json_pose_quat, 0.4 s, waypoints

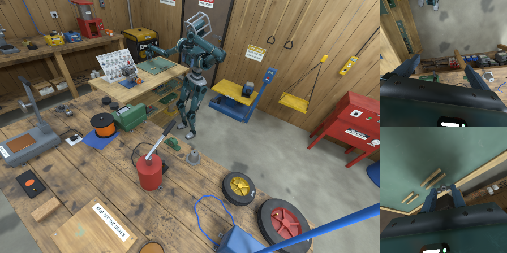R 223 -830 904, -4 -34 -94, 99 -13 1, 35. L 390 357 1351, 0 0 -100, 0 100 0, 110. Base. Camera 1167 1413 1887, -47 -54 -69, -82 56 12
{"right": {"position": [0.223, -0.830, 0.904], "rotation": [0.117, 0.740, 0.650, -0.128], "gripper": 0.035}, "left": {"position": [0.390, 0.357, 1.351], "rotation": [0.002, -0.001, 1.000, -0.001], "gripper": 0.110}, "base": [0.000, 0.000, 0.000]}

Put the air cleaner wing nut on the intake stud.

{"right": {"position": [0.208, -0.790, 0.916], "gripper": 0.025}}
